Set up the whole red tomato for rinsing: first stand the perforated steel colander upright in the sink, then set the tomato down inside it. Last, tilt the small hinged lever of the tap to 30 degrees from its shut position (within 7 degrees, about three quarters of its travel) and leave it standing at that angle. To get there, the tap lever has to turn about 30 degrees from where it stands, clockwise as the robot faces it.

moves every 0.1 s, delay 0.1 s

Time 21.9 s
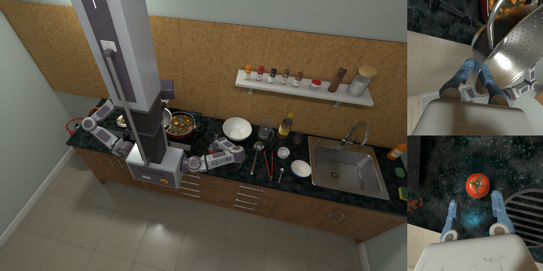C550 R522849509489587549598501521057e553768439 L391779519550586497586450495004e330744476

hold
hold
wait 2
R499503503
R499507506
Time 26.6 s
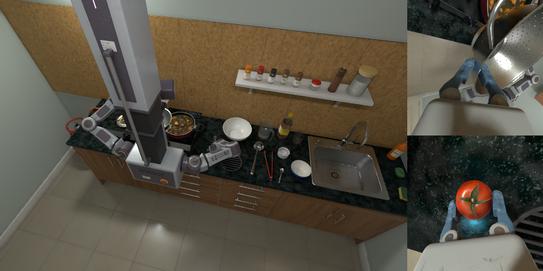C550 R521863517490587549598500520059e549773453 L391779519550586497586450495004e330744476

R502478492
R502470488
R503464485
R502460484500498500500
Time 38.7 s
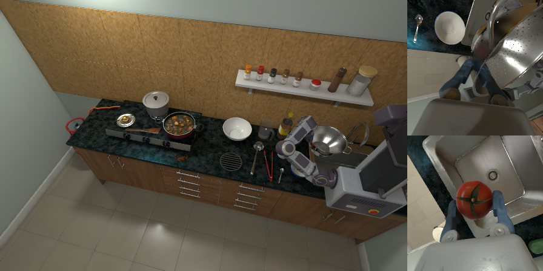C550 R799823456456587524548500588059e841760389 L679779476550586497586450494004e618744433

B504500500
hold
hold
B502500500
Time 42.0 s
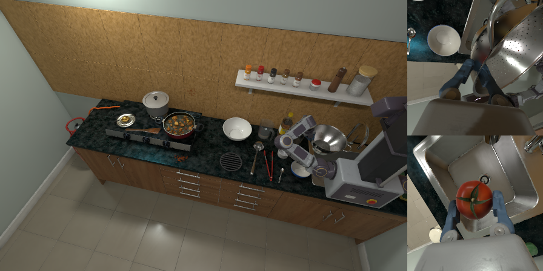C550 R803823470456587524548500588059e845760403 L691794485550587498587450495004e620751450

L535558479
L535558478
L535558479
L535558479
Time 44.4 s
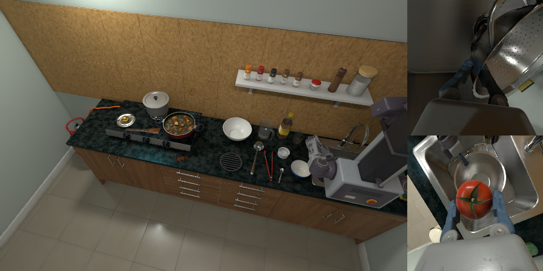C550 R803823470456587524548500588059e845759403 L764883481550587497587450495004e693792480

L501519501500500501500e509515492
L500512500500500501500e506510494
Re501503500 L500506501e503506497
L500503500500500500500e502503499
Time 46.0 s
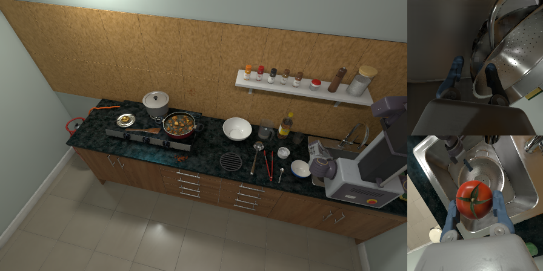C550 R803823470456587524548500588059e845760403 L764891481547588497588453495040e697798476

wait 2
R500500500
R500502499500502500500 L500498500
R499506497500505500500 L498495501
R497512494500510500500 L495488501
R496518491499515500500 L491480500
R495523488499520499500 L485468500
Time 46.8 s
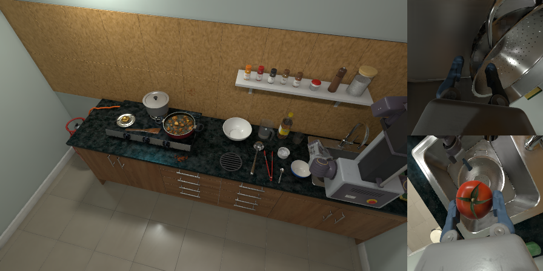C550 R803824469458587526552500586059e845761402 L764890482547588497588453495040e696797477

R495527486499523499500 L480459499500499500500
R494529485499524499500 L473451497500498500500e463462519
R494530485499525499500 L468447494500496499500
R494530485499525499500 L462444490500495499500
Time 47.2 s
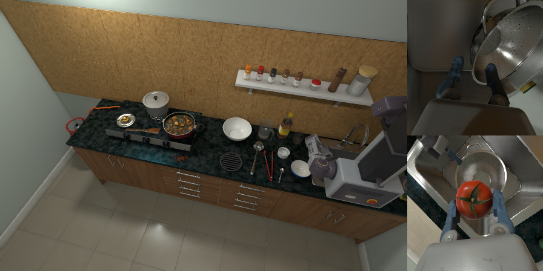C550 R801834465466588534572501569059e847767397 L757876481547588498588453496040e685784484

R494530485500525499500 L459442487500494499500
R493532488500523499500 L457441485499493499500
R493535492500520499500 L456441485499492499500
R492541500499515499500 L458444486499492499500
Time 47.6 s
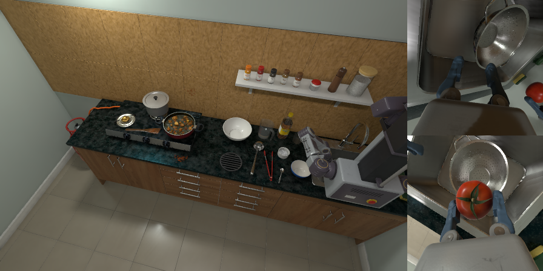C550 R799844461478588542588500547059e847769399 L744858477548588502587452502040e669770485

R492546508500510500500 L461449487500493499500
R492552515500505500500 L470460489500495499500
R491555520 L478471492
R491557523 L488483495499498500500
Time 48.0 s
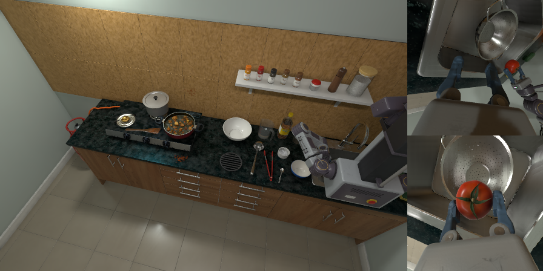C550 R797856462483588543593500537059e845771409 L733843474549587506586450508040e658761482

R490557524 L494492498
R490555523
R490552522
R491548520
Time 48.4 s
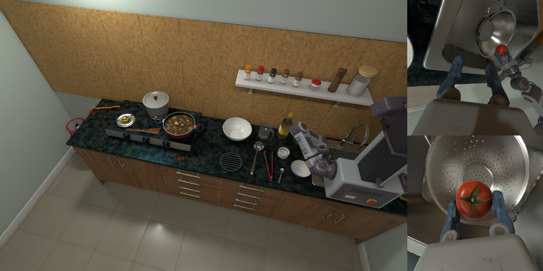C550 R794877470483589543593500536059e837783428 L730839473549587506586451510040e654758480

R492545519
R493542518
R494540517
R494536514
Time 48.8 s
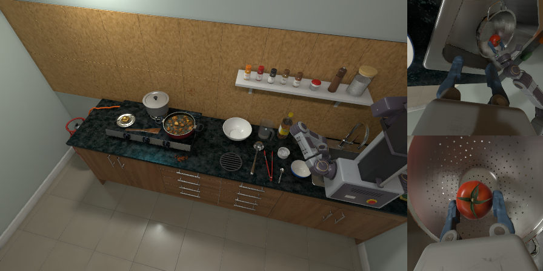C550 R791892476483588543593500537059e829793435 L730839473549587506586451510040e654758480

R495531511
R497523507
R498517504
R500511503
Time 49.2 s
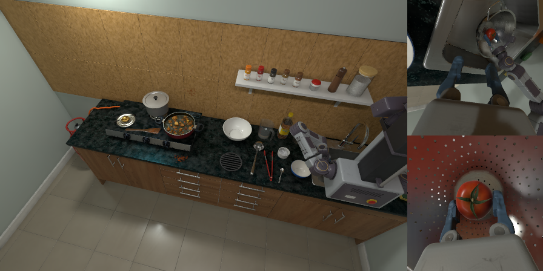C550 R790901479483588543593500537059e824799437 L730839473549587506586451510040e654758480

R500507502
hold
R500501500
hold
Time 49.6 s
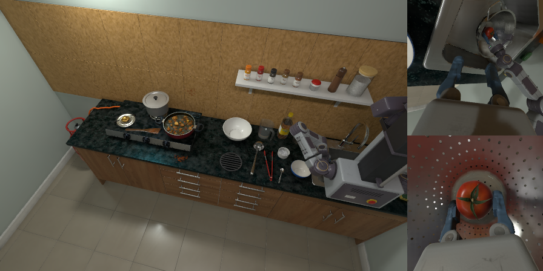C550 R790904480483588544593500537059e822802437 L730839473549587506586451510040e654758480

hold
R500500500500500500513
hold
hold
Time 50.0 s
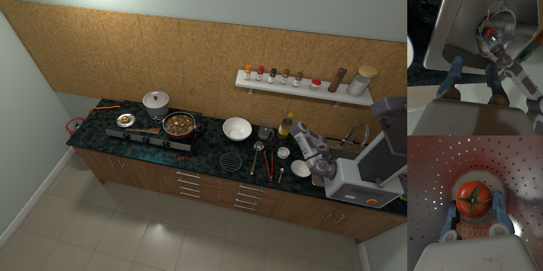C550 R790904480483588544593500537061e822802437 L730839473549587506586451510040e654758480

hold
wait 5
R500499499
R501494498
R502488495
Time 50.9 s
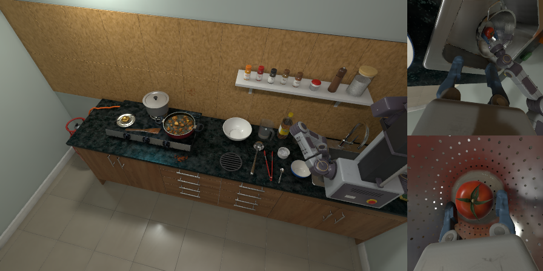C550 R790904480483588544593500537072e823802437 L730839473549587506586451510040e654758480

R504479492
R505469489
R506460487
R507452486
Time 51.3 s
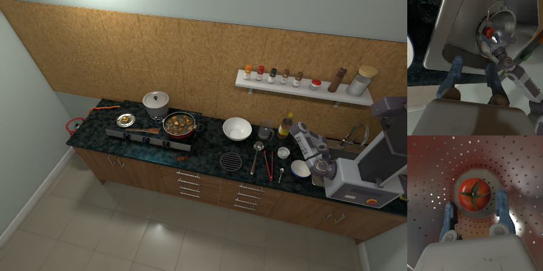C550 R791897477483588544593500537072e829795435 L730839473549587506586450510040e654758480

R511447487500501500468
R517443490502502501500e531461468
R526442493503503501500e531464458
R535442495505504502500e530466448
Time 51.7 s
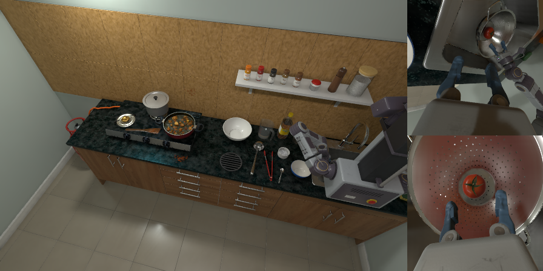C550 R795880473483588545593499536063e838782426 L730839473549587506586450510040e654758480

R541444499507505503500e526472441
R543446503508505503500
R540448513509505503500
R535450525509505503500
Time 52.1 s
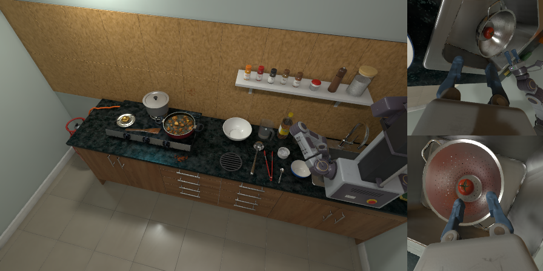C550 R808862473484584552595499531040e846774408 L730839473549587506586450510040e654758480

R529452538510505503500
R524454549510506503500
R520456556511505503500
R517457559511505503500
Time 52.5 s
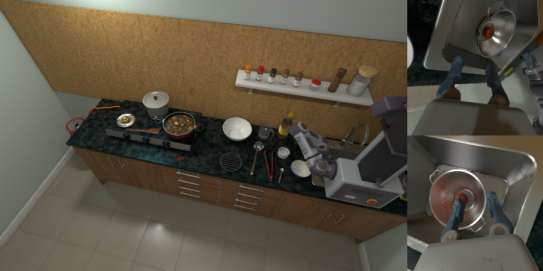C550 R817847485484577561597500525040e846770406 L730839473549587506586450510040e654758480

R513462559511504502500
R508468557509504502500
R502477556508503501500
R496487555506502501500
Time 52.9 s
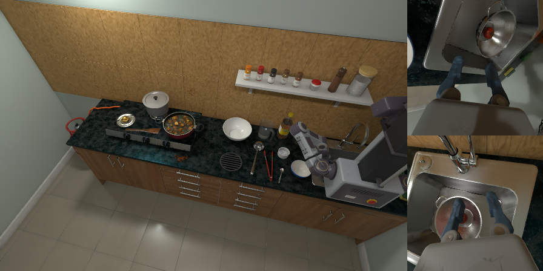C550 R821837501485570569598500522040e844767412 L730839473549587506586451510040e654758480

R492494551505501501500
R490499547504500501500
R491500539
R493501529503500500500
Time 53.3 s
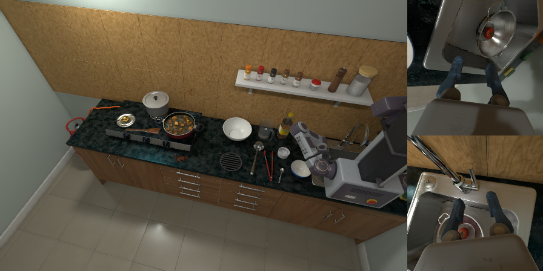C550 R819833518485566573598500520040e839767425 L730839473549587506586451510040e654758480

R495500519
hold
R499501504
hold
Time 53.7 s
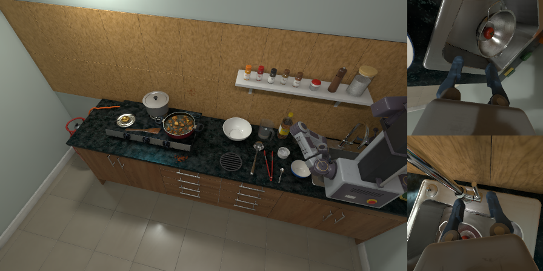C550 R817833526484565575598500520040e835768432 L730839473549587506586451510040e654758480

hold
hold
R499503504
R498506508
R497511516
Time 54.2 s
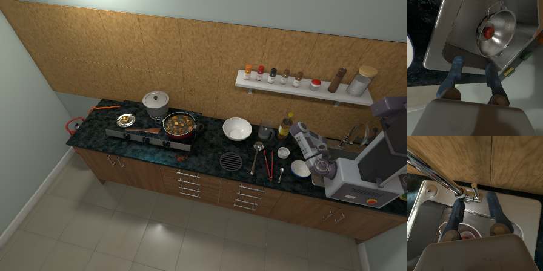C550 R817834526485564575598500520040e834769433 L730839473549587506586451510040e654758480

R496516521
R496518524
R496519523
R496515518
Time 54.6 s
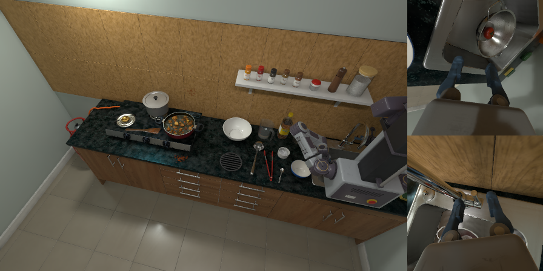C550 R816838532485564575598500520040e830772438 L730839473549587506586451510040e654758480

R497511513
R498506507
hold
hold
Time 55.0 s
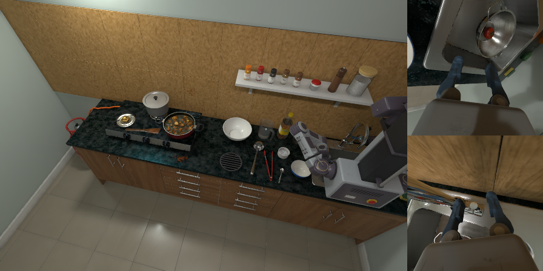C550 R815842537485564575598500520040e826776443 L730839473549587506586451510040e654758480

R500501500500500500460
hold
hold
hold
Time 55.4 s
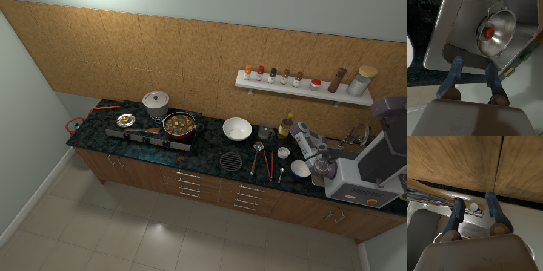C550 R815842537485564575598500520035e825776443 L730839473549587506586451510040e654758480

hold
hold
hold
hold
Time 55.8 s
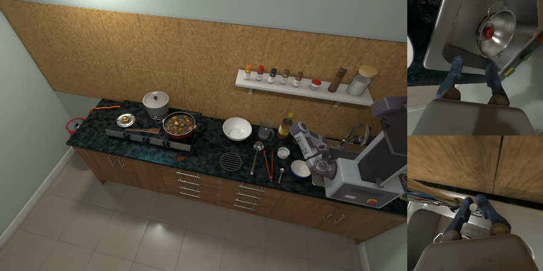C550 R815842537485564575598500520005e825776443 L730839473549587506586451510040e654758480

hold
hold
hold
R499500498502500500500
R499499497504501499500
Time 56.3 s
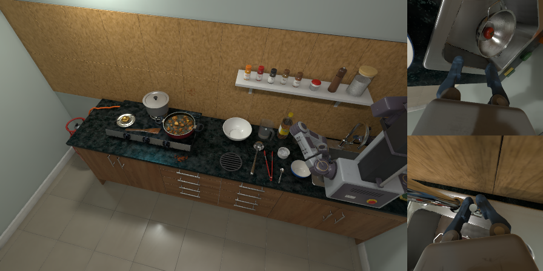C550 R815842537485564575598500520004e826777443 L730839473549587506586451510040e654758480

R498499494509500498500
R498499492513500497500
R497499489517500496500
R496500487520500496500
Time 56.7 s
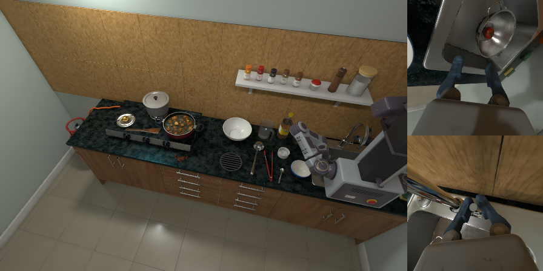C550 R815842536487555583598494520004e829778439 L730839473549587506586451510040e654758480

R496500486522500495500
R496501485522500495500
R496502486521500495500
R497503487518500496500
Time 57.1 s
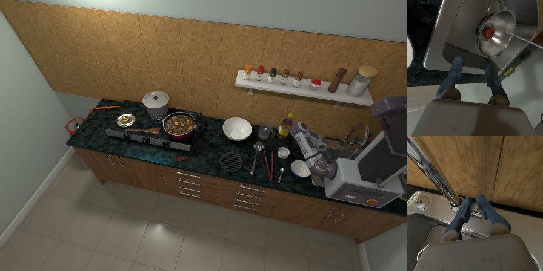C550 R814841531489534594597484517004e832784435 L730839473549587506586451510040e654758480

R497503489514500497500
R498503492510500498500
hold
hold
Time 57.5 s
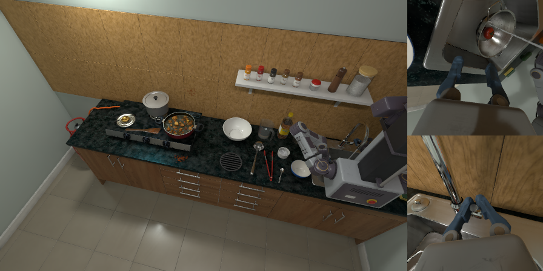C550 R813842529490521597597479514003e831789434 L730839473549587506586451510040e654758480

hold
hold
hold
hold
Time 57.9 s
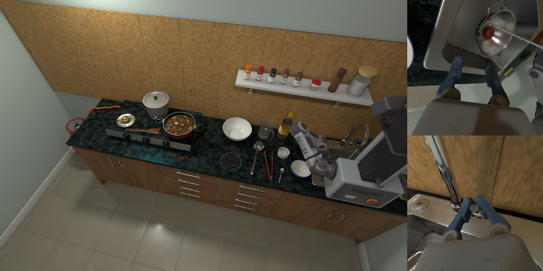C550 R813842529490520597597479514003e831790434 L730839473549587506586451510040e654758480

hold
hold
hold
hold
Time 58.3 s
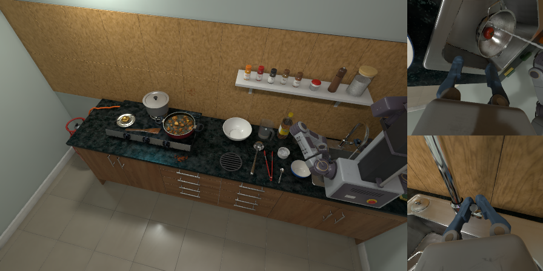C550 R813842529490520597597479514003e831790434 L730839473549587506586451510040e654758480

R500501498500500500528
hold
R500501498
hold
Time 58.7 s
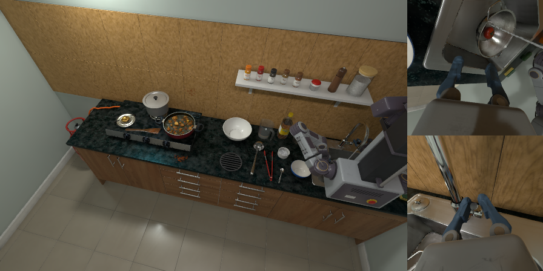C550 R813842528490520597597479514020e831790434 L730839472549587506586451510040e654758480

hold
hold
hold
hold
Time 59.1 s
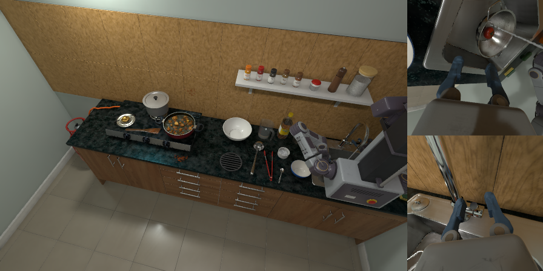C550 R813842528490520597597479514034e831790434 L730839473549587506586451510040e654758480

hold
hold
hold
hold
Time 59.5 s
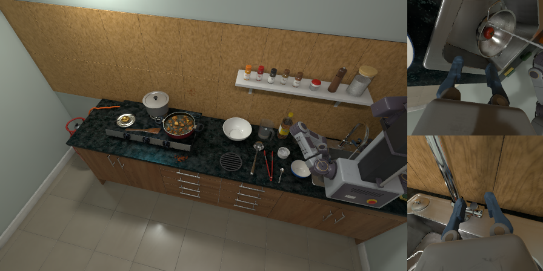C550 R813842528490520597597479514034e831790434 L730839473549587506586451510040e654758480

R500499498
R501498495
R502496489
R504493481
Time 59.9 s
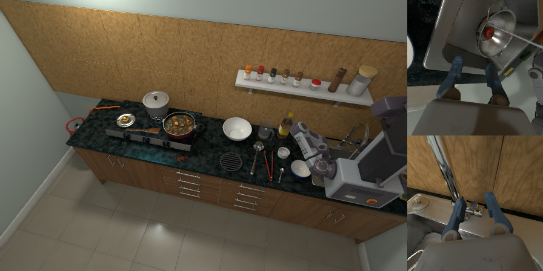C550 R813842527490520597597479514034e832789433 L730839473549587506586451510040e654758480

R506489473499500500500
R508486467497500501500
R509485463492499502500
R511485463487499504500
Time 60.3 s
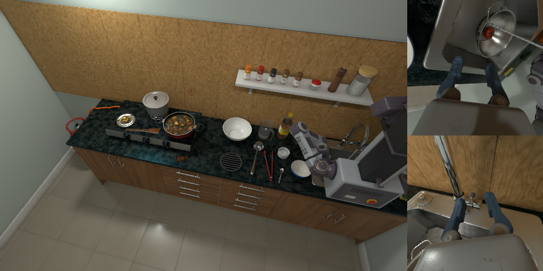C550 R816838518490523597597480514034e838784425 L730839473549587506586450510040e654758480

R511485463483499506500
R512485463480499507500
R512486464478499507500
R511487466478498507500
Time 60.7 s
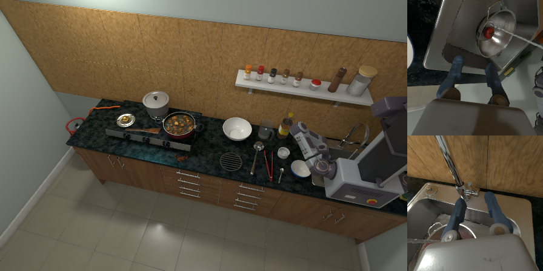C550 R819834507488538592598488518034e844776415 L730839473549587506586450510040e654758480

R509489471481499506500
R507492478485499505500
R504495486490500504500
R502498493494500502500
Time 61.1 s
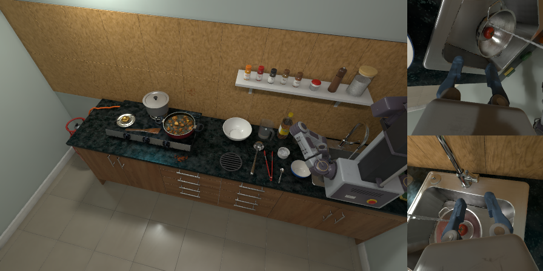C550 R822830498484555582598498520034e847770402 L730839473549587506586450510040e654758480

R501499497
hold
hold
hold
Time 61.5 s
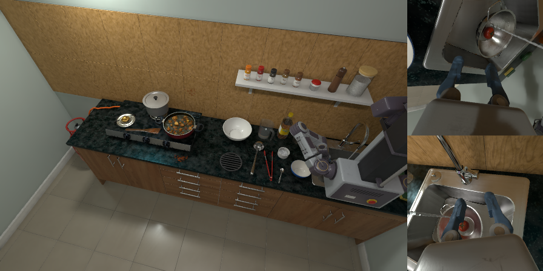C550 R822830497484557580598500520034e847770401 L730839473549587506586451510040e654758480

hold
hold
hold
hold
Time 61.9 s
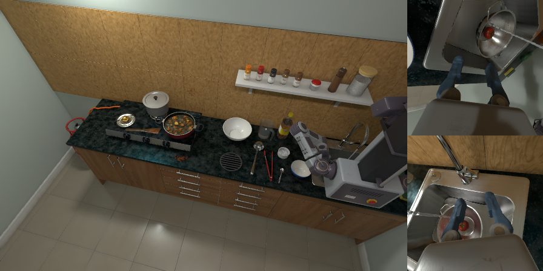C550 R822830497484557580598500520034e847770401 L730839473549587506586451510040e654758480

hold
hold
hold
hold
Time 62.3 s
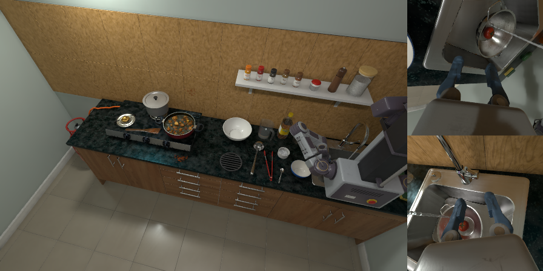C550 R822830497484557580598500520034e847770401 L730839473549587506586451510040e654758480

hold
hold
hold
hold
